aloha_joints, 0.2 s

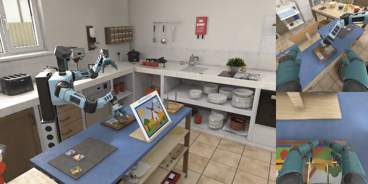R joints 69 40 -83 102 -141 102 16, 533 -238 70, 35 -47 -81, -74 -67 7, 11, tips 19 -16 129, 19 12 128, -19 32 131, -19 -34 131. L joints 77 39 -31 100 -73 89 -115, 465 86 436, 15 -80 -57, -99 -9 -13, 112, tips 19 66 131, 19 -66 131, -19 -66 131, -19 66 131. Torso joints 727. Base. Camera 389 -1820 848, 17 93 -32, 98 -18 -2
[1.338, 0.689, -0.536, 1.753, -1.271, 1.558, -2.010, 1.00, 0.019, 0.066, 0.131, 0.019, -0.066, 0.131, -0.019, -0.066, 0.131, -0.019, 0.066, 0.131, 1.200, 0.692, -1.452, 1.780, -2.454, 1.773, 0.278, 0.10, 0.019, -0.016, 0.129, 0.019, 0.012, 0.128, -0.019, 0.032, 0.131, -0.019, -0.034, 0.131, 0.727, 0.000, 0.000, 0.000]

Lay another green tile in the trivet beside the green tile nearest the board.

[1.337, 0.690, -0.536, 1.754, -1.271, 1.557, -2.011, 1.00, 0.019, 0.066, 0.131, 0.019, -0.066, 0.131, -0.019, -0.066, 0.131, -0.019, 0.066, 0.131, 1.226, 0.652, -1.495, 1.732, -2.441, 1.747, 0.295, 0.10, 0.019, -0.016, 0.129, 0.019, 0.011, 0.128, -0.019, 0.019, 0.129, -0.019, -0.020, 0.129, 0.727, 0.000, 0.000, 0.000]
